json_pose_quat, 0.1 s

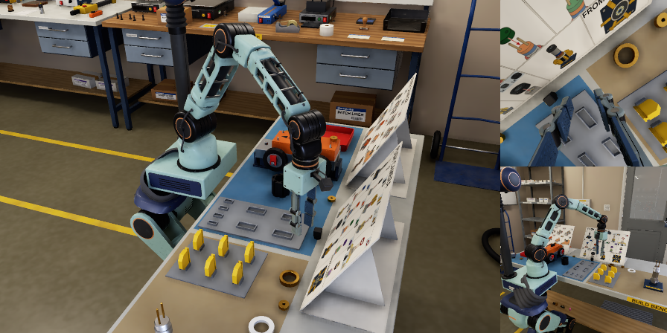R 473 -270 102, -1 2 -100, -38 -92 -1, 39. Base. Camera 718 -1201 848, -33 79 -51, 93 37 -3
{"arm": {"position": [0.473, -0.270, 0.102], "rotation": [0.008, -0.981, 0.194, 0.005], "gripper": 0.039}, "base": [0.000, 0.000, 0.000]}

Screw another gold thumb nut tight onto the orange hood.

{"arm": {"position": [0.476, -0.324, 0.091], "rotation": [0.008, -0.998, 0.068, 0.002]}}
